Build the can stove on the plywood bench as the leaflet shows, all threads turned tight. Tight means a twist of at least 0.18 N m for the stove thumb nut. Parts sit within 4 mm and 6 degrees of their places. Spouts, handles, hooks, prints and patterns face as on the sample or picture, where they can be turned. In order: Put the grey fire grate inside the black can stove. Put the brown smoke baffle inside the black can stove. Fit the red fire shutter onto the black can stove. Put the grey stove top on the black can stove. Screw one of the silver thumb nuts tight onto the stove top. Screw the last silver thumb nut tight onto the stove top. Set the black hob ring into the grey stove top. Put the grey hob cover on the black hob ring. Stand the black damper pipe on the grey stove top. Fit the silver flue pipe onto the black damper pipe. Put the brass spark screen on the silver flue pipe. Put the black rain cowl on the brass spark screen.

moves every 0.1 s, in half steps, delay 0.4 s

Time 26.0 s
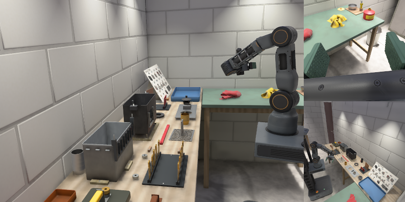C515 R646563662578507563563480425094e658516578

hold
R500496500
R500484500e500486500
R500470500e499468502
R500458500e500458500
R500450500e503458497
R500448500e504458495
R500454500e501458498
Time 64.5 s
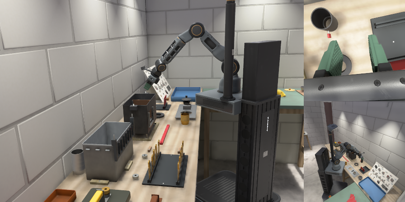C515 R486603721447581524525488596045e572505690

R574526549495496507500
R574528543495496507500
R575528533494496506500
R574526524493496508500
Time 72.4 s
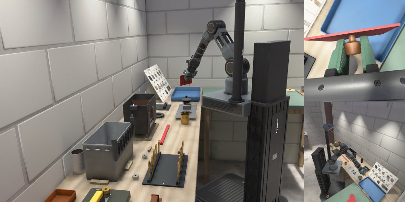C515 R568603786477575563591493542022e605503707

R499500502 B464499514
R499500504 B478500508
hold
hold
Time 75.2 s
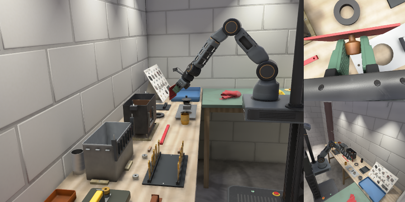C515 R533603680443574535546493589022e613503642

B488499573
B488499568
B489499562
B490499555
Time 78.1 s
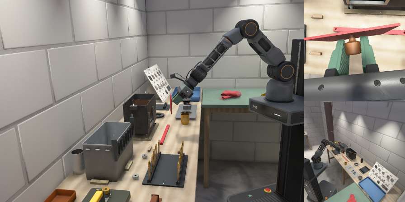C515 R523598600434575504501496600022e621506606

R435488528496514501500
R457500519497510501500
R477508511499506502500
R492506504
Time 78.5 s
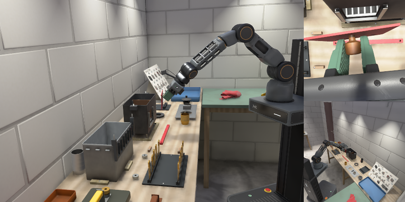C515 R510593605435575509512498599022e615512607

hold
R500498500
R500498500500500500500
hold
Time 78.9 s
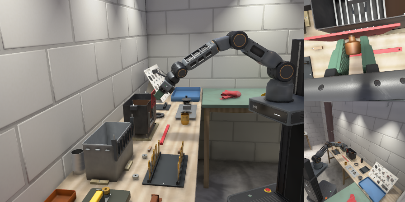C515 R500593609436576513519500598022e609520608

hold
hold
hold
R494504500
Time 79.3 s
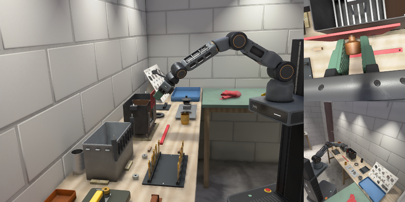C515 R500594610436576513519500598022e609521608

R487512502
R483518505500500500500
R485520505
R490520503
R496520499
R500518500
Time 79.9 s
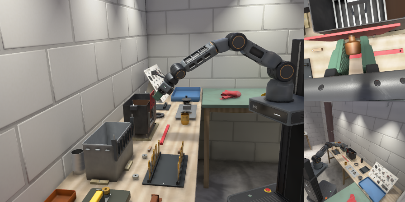C515 R498595610436576513519500598022e608523608

R502518501
R502524501
R500534500
R500546500
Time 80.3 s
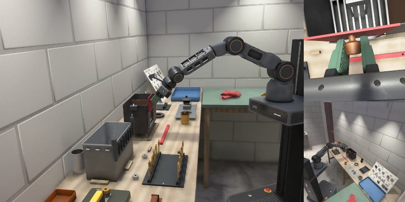C515 R496600610437576513519500598022e605527608

R500554500
R502550501
R500538500
R500524500
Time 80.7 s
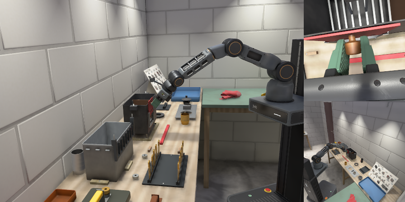C515 R496606610437576513519500598022e604530608

R502516501
R500506500
hold
hold
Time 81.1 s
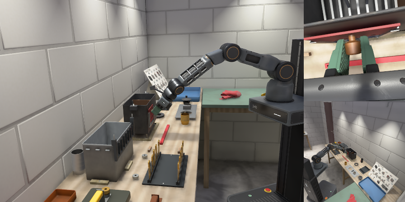C515 R496617610436576513519500598022e601536608

R500502500498500499516
hold
hold
hold
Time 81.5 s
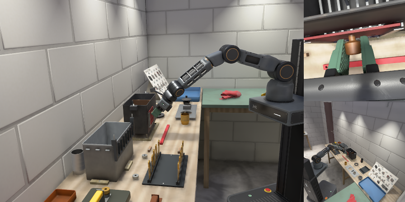C515 R496619610436576513519500598022e601537608

hold
R500500500500500500500
hold
hold
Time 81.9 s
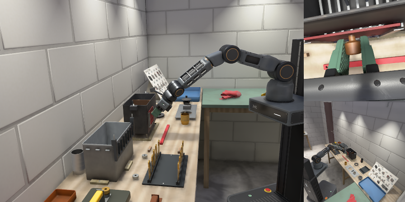C515 R496619610436576512519500598022e601537608

hold
hold
R503488499
R504474499
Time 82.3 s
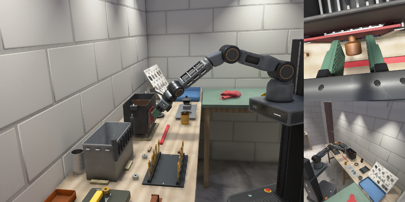C515 R496619610437576512519500598038e601537608

R509448499
R509428503500500500494
R509418516502500501500
R509418535503502503500
R506428561504506506500
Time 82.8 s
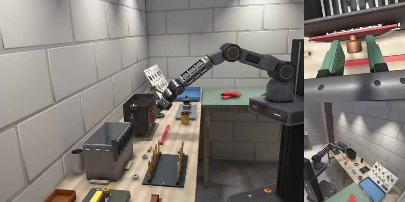C515 R497615610436576512519500598038e601535608

R505446582508506507500
R504464597510506508500
R504476601510506508500
R506490602508506507500
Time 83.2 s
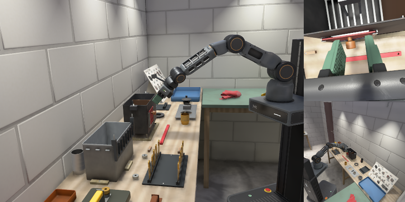C515 R499598615435575514520499598032e606524610

R510498603508506507500
R514506605509504505500
R517512602509502505500
R522516599507502505500
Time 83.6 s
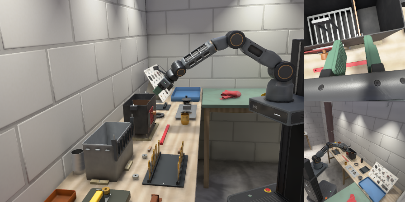C515 R500591636432570522525494597032e610519617

R527516599507502505500
R534518597
R539522594504500501500
R544524592
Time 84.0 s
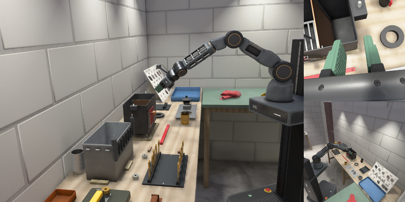C515 R503593658430565528528489596032e611519626

R547524589502498501500
R553526584500496500500
R559530578497496497500
R565532574496496494500
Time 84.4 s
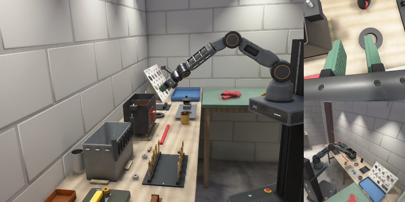C515 R511597678429563530528487595032e613520635

R569534569496496494500
R574536562494496494500
R576540556492496493500
R579544551491498490500
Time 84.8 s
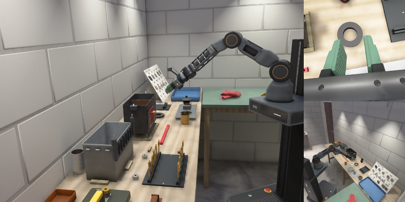C515 R523603696429564528526487596032e617521645

R580548545489498490500
R577554536488496492500
R572562532488496492500
R554562521492498493500
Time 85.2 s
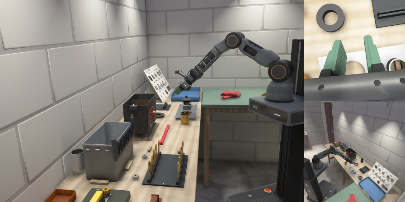C515 R539611709431569522522491597032e622522655

R533556514493500495500
R515544505
R506530502
hold
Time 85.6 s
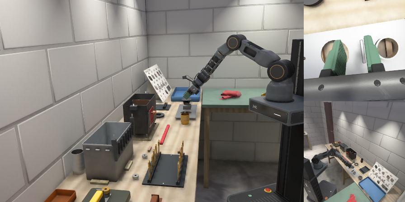C515 R555624717436575514519498598032e627526663

R500502500
hold
hold
R495512502
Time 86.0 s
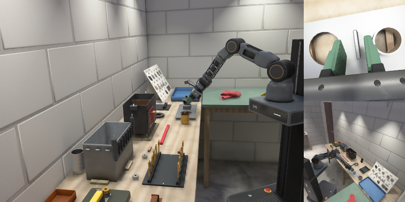C515 R558632718437576513519500598032e627531667

R492526504
R490538503
R489542502
R489536502
R491526501
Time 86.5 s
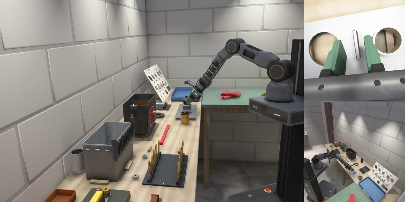C515 R558633718436576513520500598032e627533668

R496514501
hold
hold
R500498500500500500468
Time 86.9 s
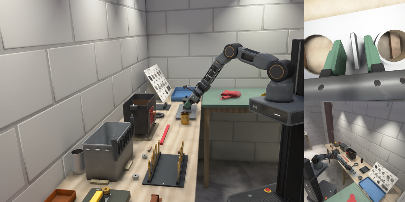C515 R556641719437576513519500598032e624540669

hold
hold
hold
hold
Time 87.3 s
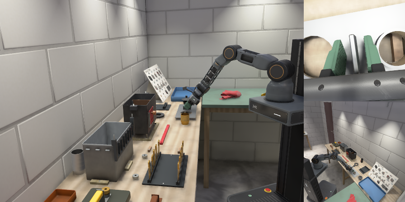C515 R555643719437576513519500598032e624542669

hold
hold
hold
hold
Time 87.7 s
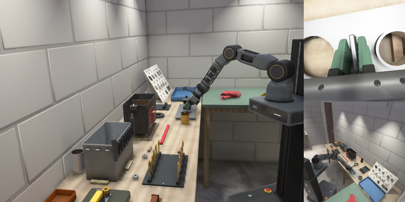C515 R555643719437576513519500598011e624542669

hold
R500488500
R503470499
R512438496500502500500
R527412488500506500500
R540400482500508500500
R546398478500508500500
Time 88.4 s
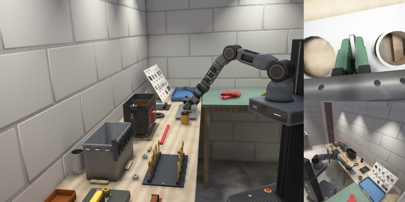C515 R555643719437576513520500598008e624541669

R550400478499510502500
R553400476499512502500
R554402474500512500500
R554402474500510500500
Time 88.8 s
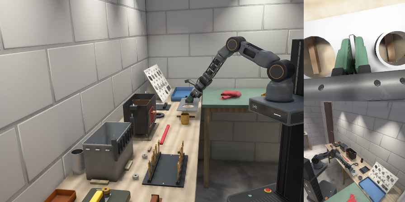C515 R560627717438577515523499597008e628526665

R554402474499510502500
R553406476499510502500
R548414479500510500500
R538430482500508500500
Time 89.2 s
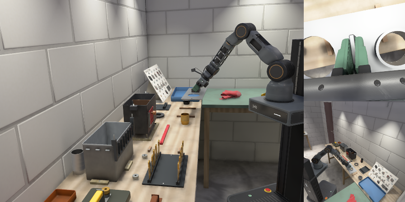C515 R571607711439577520531500595008e639507655

R526450488500506500500
R517468493
R509482499
R504492499499502502500
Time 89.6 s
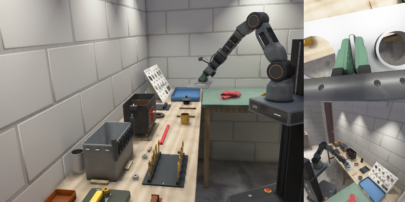C515 R582588706440577524537500593008e651494643

hold
hold
hold
B506500502
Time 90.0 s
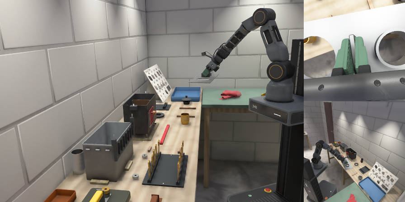C515 R586581704441577526540500592008e656491637

B517500506
B529500511
B540501514
B550501517
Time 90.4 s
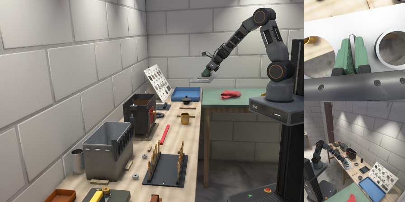C515 R586580704441576526541500591008e656491637

B557501518
B562501519
R501496498 B565501521
B566501522
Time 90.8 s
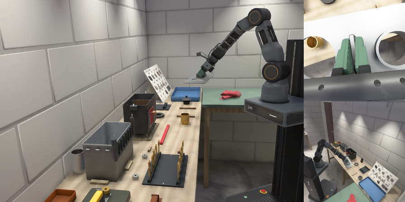C515 R573580698440576524538500593008e645491632

R499498497 B564501522
B560501521
B554501518
R504494501 B545501515
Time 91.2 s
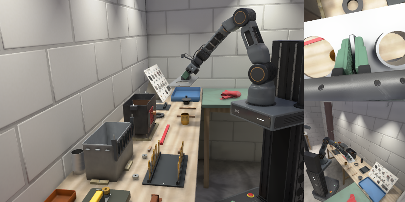C515 R544580681439576521532500595008e620491620

B535501511
B524500507
B512500502
hold
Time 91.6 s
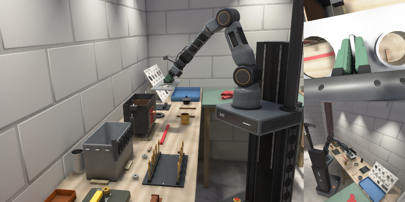C515 R516581663438576517527500596008e595491607

hold
hold
R501498498
hold
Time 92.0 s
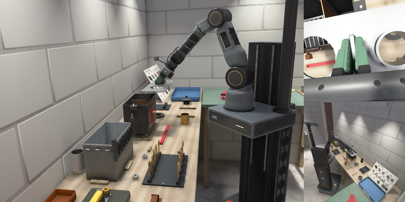C515 R504580655438576516524500597008e585491601

hold
hold
hold
B506500501
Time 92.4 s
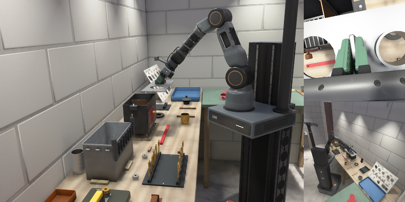C515 R505580655437576516524500597008e586491601

B519500504
B535500508
B547500511
B552501512
B549501512
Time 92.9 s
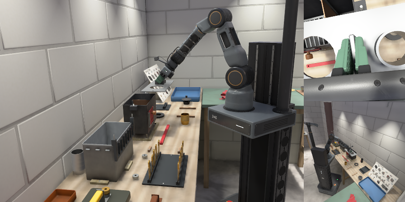C515 R504580654437576515524500597008e585491600

B540500509
B525500503
hold
hold
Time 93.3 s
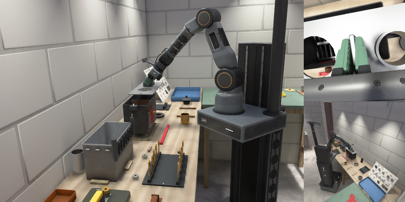C515 R484581640437576513521500598008e569491590

hold
hold
hold
hold
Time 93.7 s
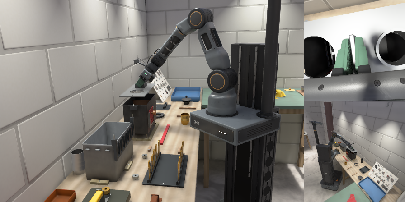C515 R475581634437576513520500598008e558491583

R502502501
R502512501
R504524501
R504528501
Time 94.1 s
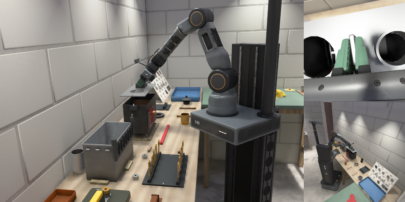C515 R476580634437576513520500598008e559491584

R503524499
R501514498
hold
hold
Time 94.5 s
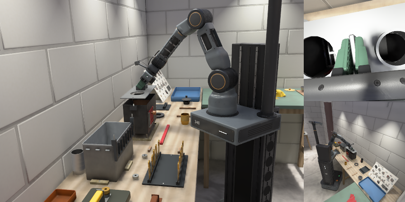C515 R476585634437576513520500598008e557492585

hold
hold
R502498501
R502502501
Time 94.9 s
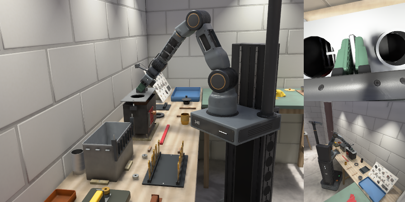C515 R476588634437576513520500598008e556493587

R503506499
R503508499
R503508499
R502510501
R502510501
R503508499
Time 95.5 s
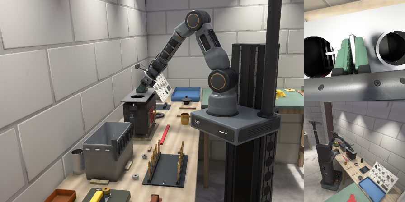C515 R476589634437576513520500598008e555493587

R503508499
R501508498
R501508498
R501508498
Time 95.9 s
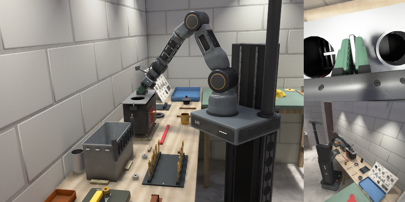C515 R476591635437576513520500598008e554494588

hold
R502500501
hold
R502496501
